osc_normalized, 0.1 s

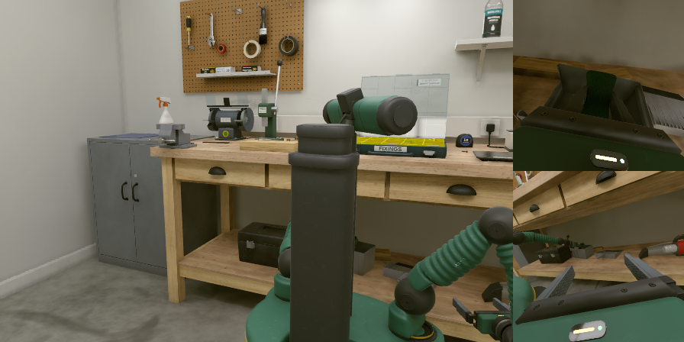R 252 -340 265, 85 52 -7, 52 -85 2, 110. L 860 301 133, 87 -7 -50, -8 -100 0, 48. Base. Camera -1030 -405 879, 81 56 -17, 57 -82 -1

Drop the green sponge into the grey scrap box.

[0.000, 0.000, 0.000, 0.000, 0.000, 0.000, -1.00, 0.000, 0.000, 0.000, 0.000, 0.000, 0.000, 0.17, 0.000, 0.000, 0.000]
